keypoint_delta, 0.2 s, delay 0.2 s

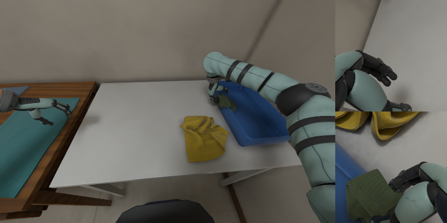R 294 382 446, 86 50 8, -50 86 -5, 39, tips 13 12 104, 18 62 105, 4 65 105. L -395 340 251, 1 100 0, -70 0 -71, 41, tips 13 -12 105, 18 -66 106, 3 -66 105. Base. Head -6 37. Camera 494, 2 76 65, 100 -2 0

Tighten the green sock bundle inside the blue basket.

R498501500493512499506489501t500506500i500492500m500492500 L500500500497500497504500503t500501500i500500500m500500500 B500500500
